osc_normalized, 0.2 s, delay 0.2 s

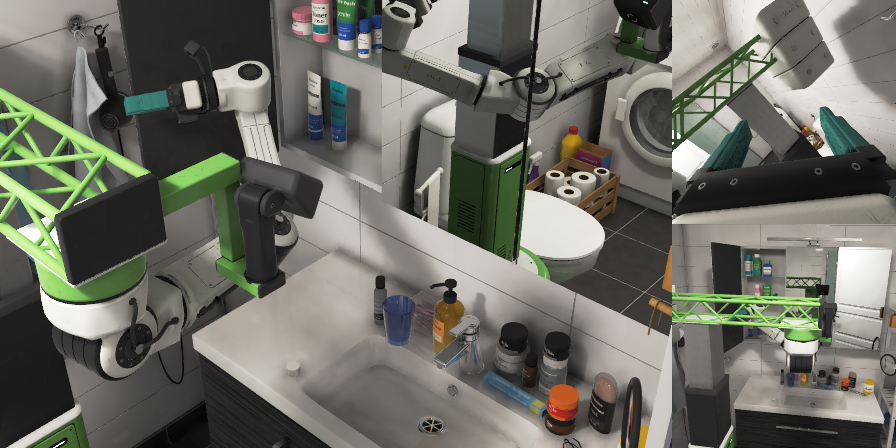R -89 349 618, -47 -88 -3, -78 43 -45, 94. Camera 1279 -477 1344, -60 59 -54, 71 70 -2

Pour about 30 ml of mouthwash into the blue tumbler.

[0.002, 0.150, -0.044, -0.219, 0.164, -0.206, -0.89]
